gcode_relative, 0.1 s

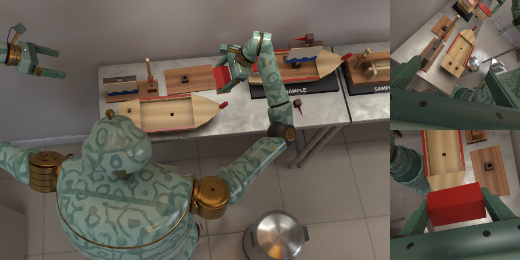R 522 -222 1076, -18 48 -86, 94 33 -1, 83. L 421 301 1190, 24 -79 -57, -78 -50 36, 110. Base. Camera -173 -206 2342, 36 3 -93, 15 -99 2

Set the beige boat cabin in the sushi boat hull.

T1 G91 G1 X-7.1 Y21.4 Z-0.9 A0.4 B0.1 C-0.7 S73.2
